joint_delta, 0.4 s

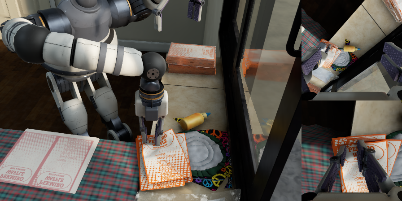R joints 137 12 65 78 -65 -75 95, 488 -43 24, 0 0 -100, 59 81 0, 24. L joints 162 27 84 83 129 109 -119, 388 119 286, 0 0 -100, 0 100 0, 120. Torso joints 348. Camera 969 -414 615, -63 48 -61, 60 80 1

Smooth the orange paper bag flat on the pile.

R537494511480533460489500
